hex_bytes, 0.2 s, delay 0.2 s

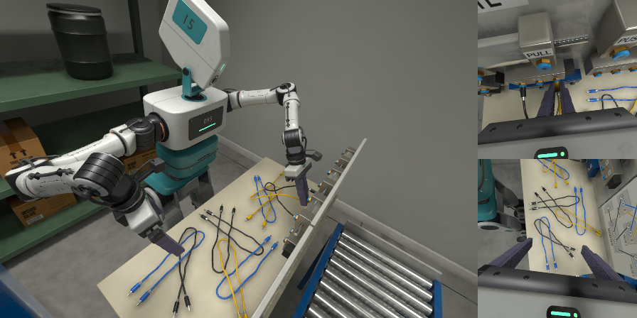R -119 513 350, 32 92 24, 60 0 -80, 128. L 342 595 584, 39 87 -30, -61 0 -79, 13. Base. Camera 764, 8 59 80, 99 -14 0

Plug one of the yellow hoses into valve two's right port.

8008008008008008000007D47FE7EB7EE81E7EFFFF800800800
